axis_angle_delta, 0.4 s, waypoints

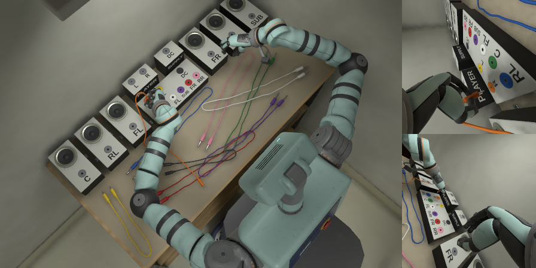R 560 -315 228, 22 13 -97, 84 48 25, 23, tips 13 22 105, 18 57 105, 4 57 105. L 699 -17 107, 71 35 -62, -44 90 0, 0, tips 15 -31 90, 15 -50 92, 5 -38 53. Base. Camera 134 289 1421, 23 -25 -94, -73 -68 0

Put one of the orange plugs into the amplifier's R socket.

right position: 0.0 0.0 0.0; thumb: 0.0 0.0 0.0; index: 0.0 0.0 -0.1; middle: 0.0 -0.1 0.0
left position: 2.5 -0.8 -1.9; rotation: 0.32 -0.81 -0.50 3.6; gripper: 0.0; thumb: 0.3 -2.0 -1.4; index: 0.5 1.9 -1.4; middle: 0.0 0.0 0.0
base: 0.0 0.0 0.0
